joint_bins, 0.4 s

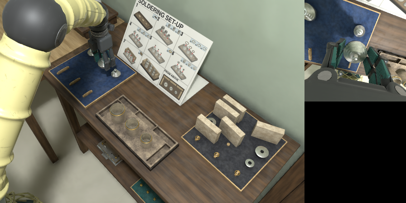R joints 140 3 27 94 -25 -52 45, 773 -16 130, 1 0 -100, -17 -98 -1, 58. Torso joints 505. Camera 198 -687 977, 49 36 -79, 60 -80 0

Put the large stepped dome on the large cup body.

145 146 117 162 119 142 126 121 128
